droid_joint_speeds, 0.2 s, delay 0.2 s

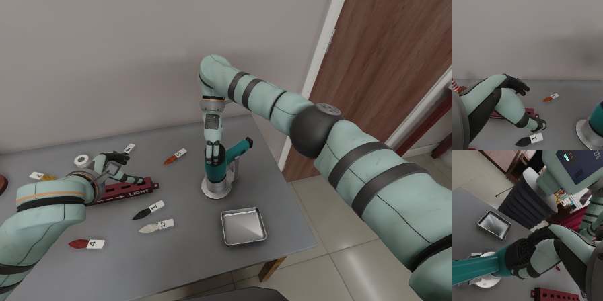R joints 81 15 -60 38 156 -140 -70, 503 -51 182, -1 0 -100, -96 27 1, 52, tips 13 7 104, 18 72 105, 3 72 105. L joints 21 39 -24 138 46 -105 130, 442 152 227, 35 -54 -77, -84 -54 0, 64, tips 12 -1 104, 18 -78 105, 3 -78 105. Torso joints 280. Base. Camera 119 -13 644, 64 -11 -76, -16 -99 1

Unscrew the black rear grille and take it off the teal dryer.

[-0.03, 0.05, 0.02, 0.08, -0.03, 0.10, 0.06, 0.33, 0.000, -0.031, 0.000, 0.001, 0.025, 0.000, 0.001, 0.016, 0.000, 0.00, 0.00, 0.00, 0.00, 0.00, 0.00, 0.00, 0.20, 0.000, 0.000, 0.000, 0.000, 0.000, 0.000, 0.000, 0.000, 0.000, 0.000, 0.000, 0.000, 0.00]
